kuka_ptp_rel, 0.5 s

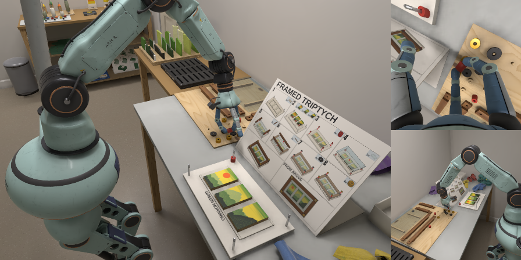R joints -3 38 98 -34 42 -51, 506 -62 863, 1 -37 -93, 16 92 -36, 66, tips 0 -89 144, 21 13 149, -9 4 146. Torso joints 275. Base. Camera 22 -776 1478, 34 73 -59, 91 -42 -1

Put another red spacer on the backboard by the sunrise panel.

PTP_REL {A1 -5.92, A2 1.57, A3 -7.78, A4 18.40, A5 12.13, A6 21.17}
GRIP(51.3)
